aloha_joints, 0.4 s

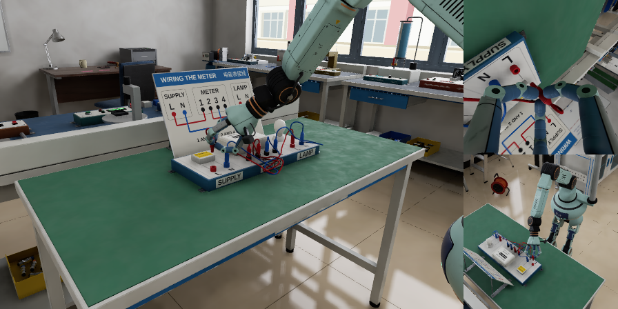R joints -1 36 103 118 22 -138, 645 100 121, 65 35 -68, 60 31 73, 11, tips 0 -12 132, 13 6 132, -13 6 132. Torso joints 274. Base. Camera 27 742 423, 61 -71 -35, -76 -65 2
[-0.024, 0.632, 1.792, 2.060, 0.384, -2.415, 0.08, 0.000, -0.012, 0.132, 0.013, 0.006, 0.132, -0.013, 0.006, 0.132, 0.274, 0.000, 0.000, 0.000]

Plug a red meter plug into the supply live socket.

[-0.004, 0.703, 1.796, 2.204, 0.460, -2.580, 0.00, 0.000, -0.008, 0.129, 0.005, 0.003, 0.127, -0.005, 0.002, 0.127, 0.274, 0.000, 0.000, 0.000]
